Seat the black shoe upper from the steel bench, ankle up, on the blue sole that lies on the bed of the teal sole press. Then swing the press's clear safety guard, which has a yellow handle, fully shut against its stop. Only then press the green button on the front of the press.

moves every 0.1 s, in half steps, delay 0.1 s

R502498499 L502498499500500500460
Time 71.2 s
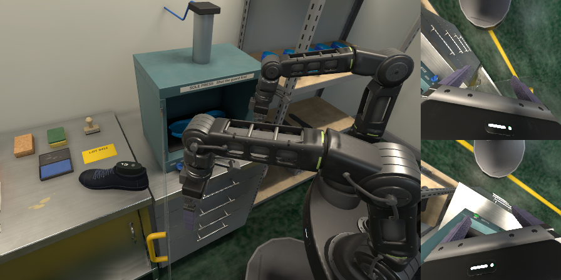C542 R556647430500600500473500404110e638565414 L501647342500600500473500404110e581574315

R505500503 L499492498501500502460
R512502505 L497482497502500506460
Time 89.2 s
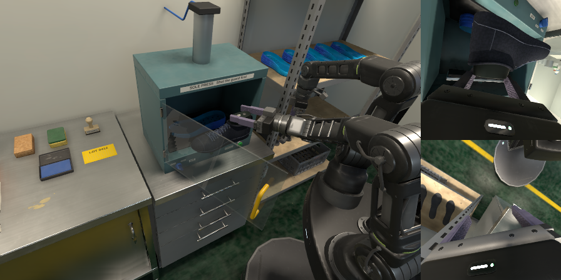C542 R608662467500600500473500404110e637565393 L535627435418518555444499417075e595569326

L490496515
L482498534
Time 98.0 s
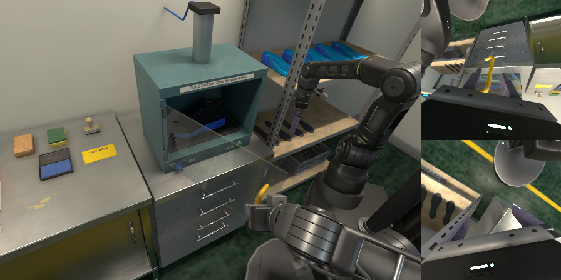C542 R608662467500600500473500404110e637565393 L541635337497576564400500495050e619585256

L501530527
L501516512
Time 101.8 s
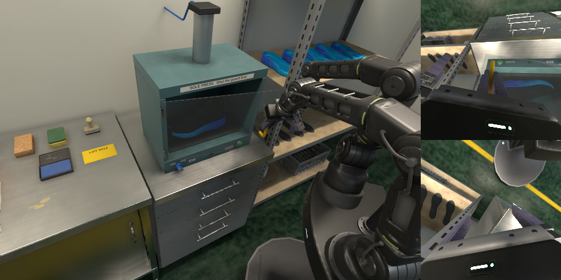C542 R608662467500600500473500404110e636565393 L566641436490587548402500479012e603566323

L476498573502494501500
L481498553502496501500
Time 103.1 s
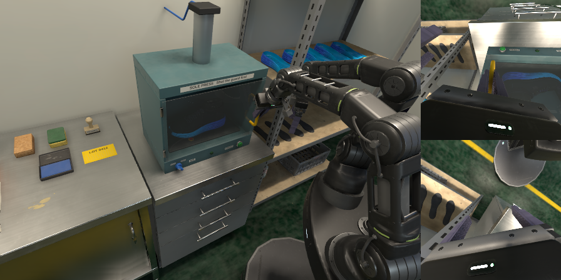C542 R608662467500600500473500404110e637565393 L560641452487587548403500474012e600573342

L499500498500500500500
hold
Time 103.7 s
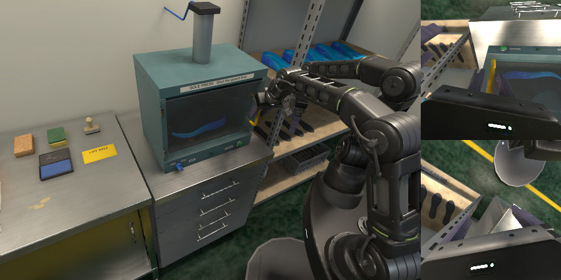C542 R608662467500600500473500404110e636565393 L560641453487587548403500474034e600573342

L508500454502500501500
L500506448509500502500
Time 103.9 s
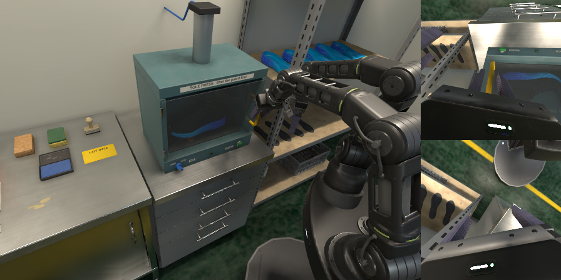C542 R608662467500600500473500404110e636565393 L560641450487587548403500474034e600572339

L484516448516502504500
L462526459521502507466
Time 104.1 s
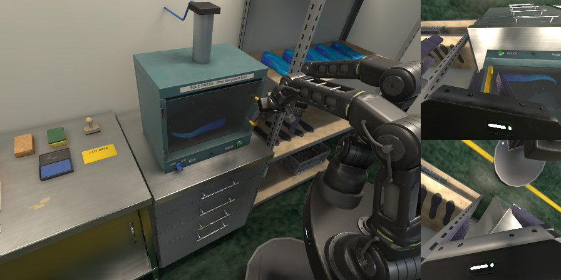C542 R608662467500600500473500404110e636565393 L561642445486585551403500474034e601569333

L447534471527502507500
L440538479531502506500
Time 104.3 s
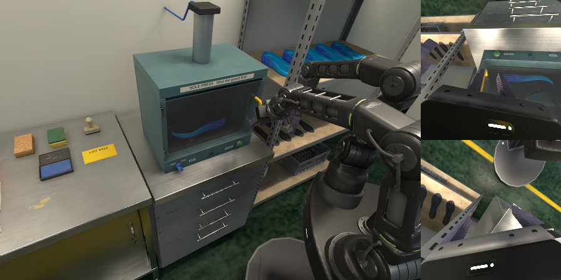C542 R608662467500600500473500404110e636565393 L557645440485580557403500475034e599568326

L443536480529502507500
L450536483527502507500
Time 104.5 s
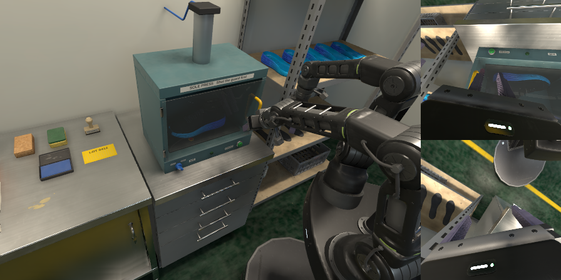C542 R608662467500600500473500404110e636565393 L550649438484573566403500476033e595568321

L465542487522498506500
L483554490516492506500
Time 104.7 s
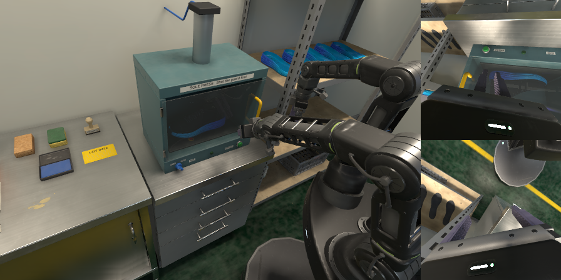C542 R608662467500600500473500404110e637565393 L544653436482566573403500476015e587571317

L514564498507486502500
L540572504499482498500e504504546
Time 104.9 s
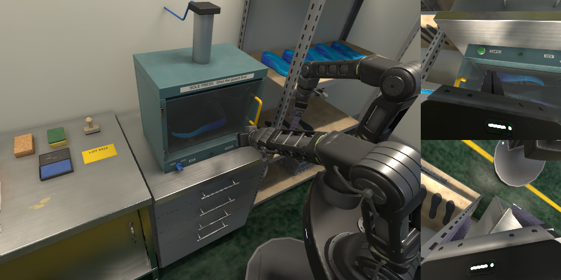C542 R608662467500600500473500404110e637565393 L542659435479560577404499474000e580574315

L556576508493480496500e523500568
L556578510491478496500
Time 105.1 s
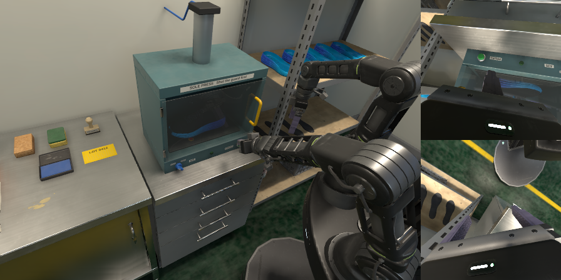C542 R608662467500600500473500404110e636565393 L546667436474561575405500467000e580574320

L547570514491480498500
L534556520493484498500
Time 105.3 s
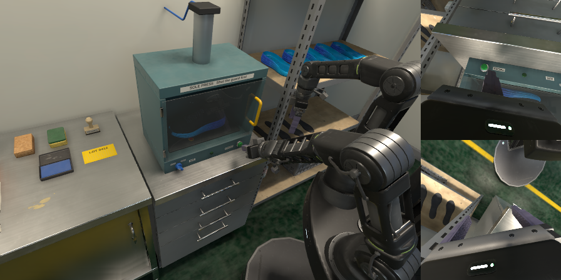C542 R608662467500600500473500404110e636565393 L552676437469564571408501460000e583575328

L514536529495488497500
L496518538
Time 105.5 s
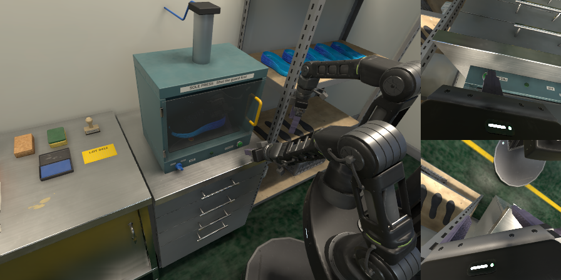C542 R608662467500600500473500404110e636565393 L556683440465566567411500454000e586576336

L486506539
L483500536500500500500
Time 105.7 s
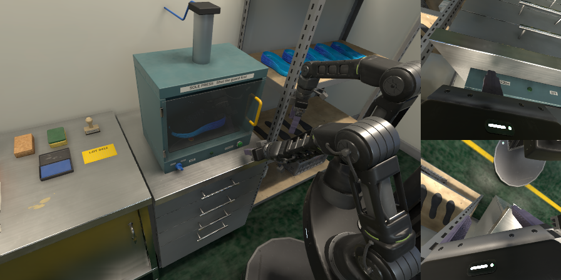C542 R608662467500600500473500404110e636565393 L555685444464567565412500452000e588578342

L485496529
L489498520
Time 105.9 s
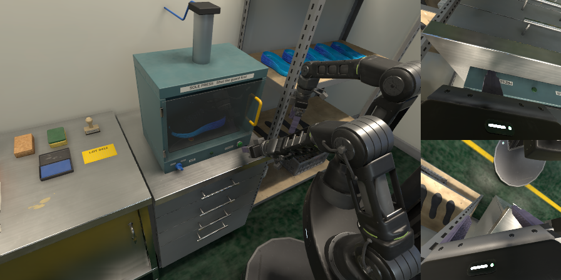C542 R608662467500600500473500404110e636565393 L553686448464567565412500452000e588580345

L492498515
L494498510
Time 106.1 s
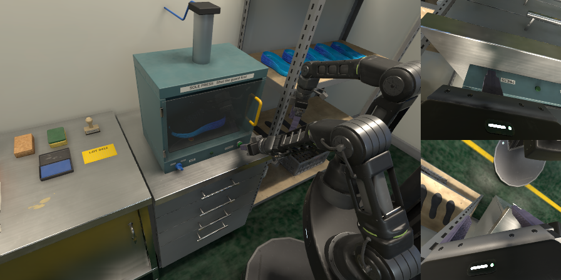C542 R608662467500600500473500404110e636565393 L552686451464567565412500452000e589581347

L496498507
L495498505
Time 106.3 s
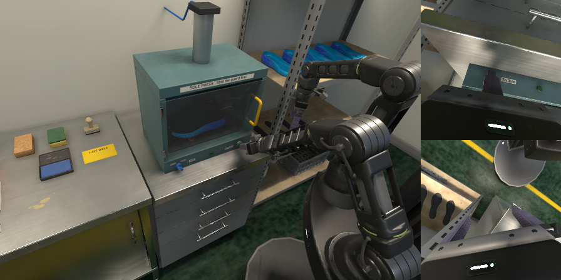C542 R608662467500600500473500404110e636565393 L552686452464567565412500452000e589581348

hold
hold
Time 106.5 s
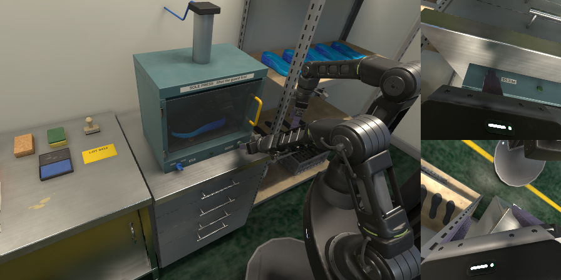C542 R608662467500600500473500404110e637565393 L551686452464567565412500452000e589581349

L499498498
L506496490
L515494471
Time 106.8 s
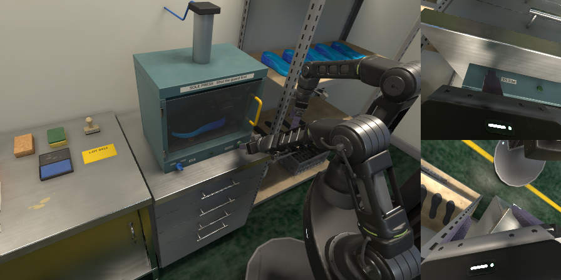C542 R608662467500600500473500404110e637565393 L551686452464567565412500452000e589581348

L525488454500500500540
L536482434500498500540
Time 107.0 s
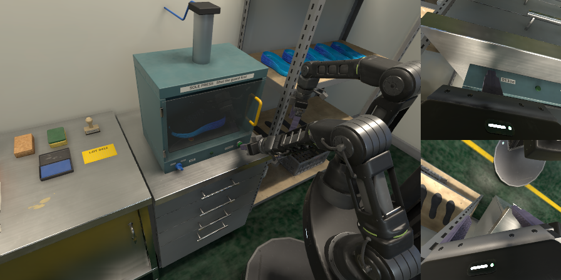C542 R608662468500600500473500404110e636565393 L553685449464567565412500452000e589580346

L544476424500500500540
L543474422500500500540
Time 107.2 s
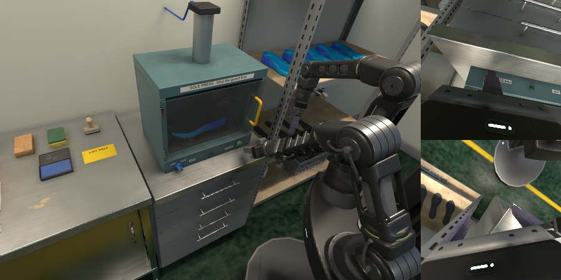C542 R608662468500600500473500404110e636565393 L556683443464567565413500451000e590576341

L539476431500500500540
L528482451500500500540
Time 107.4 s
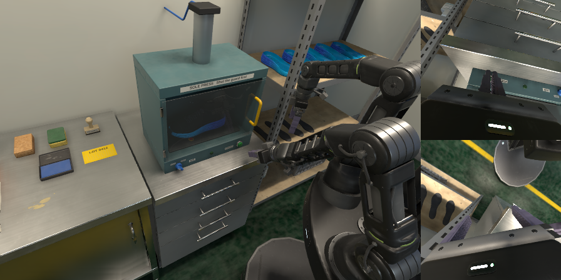C542 R608662467500600500473500404110e636565393 L561681434464567565413500451010e592572333

L517488471500500500540
L508494485498500501540
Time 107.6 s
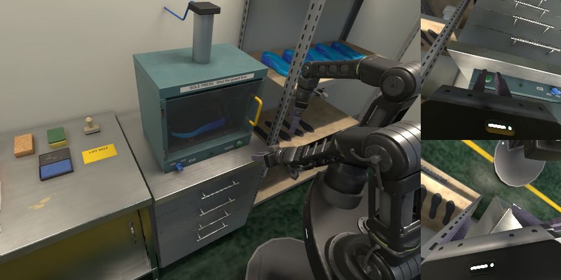C542 R608662467500600500473500404110e636565393 L564679429464567565413500451028e594570328

L503498495498500501540
L499500498500500500540
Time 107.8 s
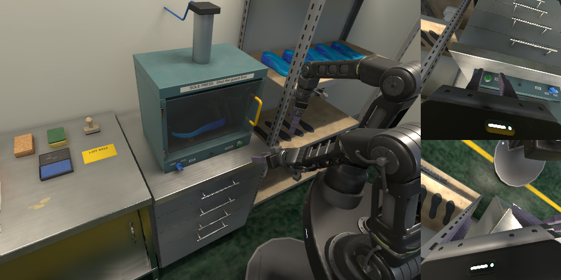C542 R608662467500600500473500404110e636565393 L565678427464567565413500451046e595569327

L501500498500500500540
L501500498500500500540
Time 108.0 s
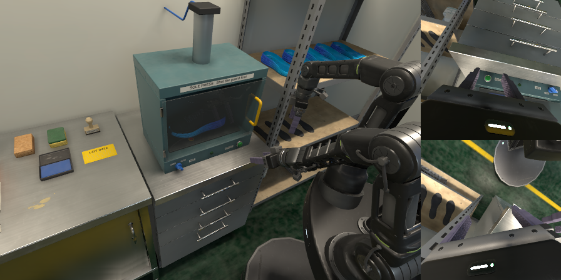C542 R608662467500600500473500404110e636565393 L565678427464567565413500452064e595569327

L499498498500500500537
hold
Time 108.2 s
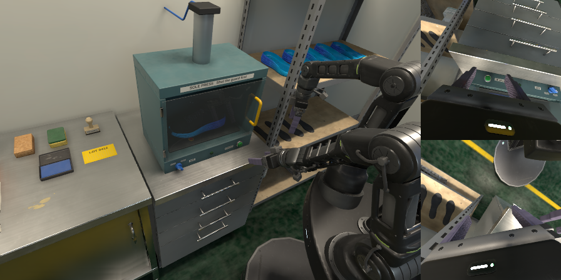C542 R608662467500600500473500404110e636565393 L565678427464567565413500452078e595569327

hold
hold
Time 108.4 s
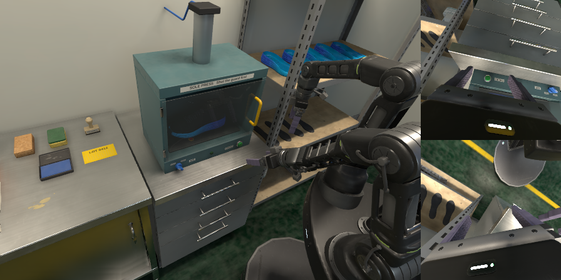C542 R608662467500600500473500404110e636565393 L565678427464567565413500452100e595569327

hold
hold
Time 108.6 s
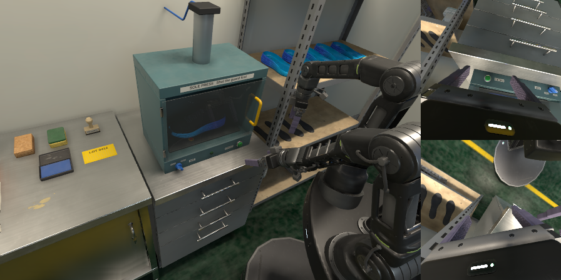C542 R608662467500600500473500404110e636565393 L565678427464567565413500452110e595569327

hold
hold
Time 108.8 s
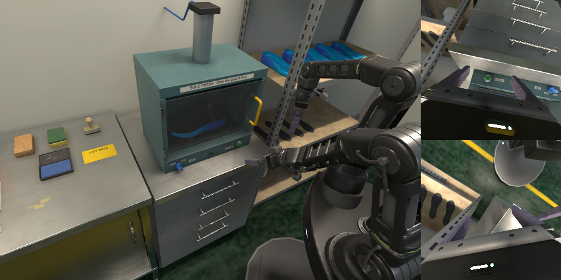C542 R608662467500600500473500404110e636565393 L565678427464567565413500452110e595569327

hold
hold
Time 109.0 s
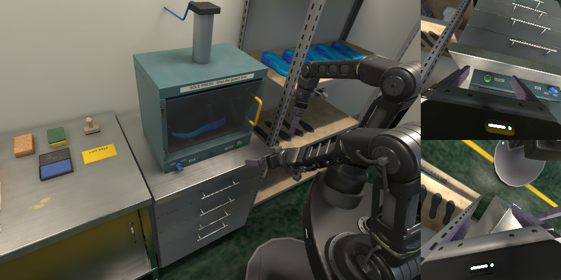C542 R608662467500600500473500404110e636565393 L565678427464567565413500452110e595569327

hold
hold
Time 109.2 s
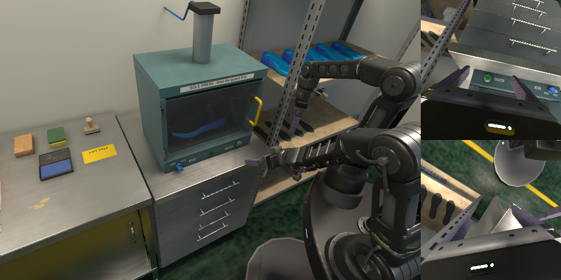C542 R608662467500600500473500404110e636565393 L565678427464567565413500452110e595569327

done
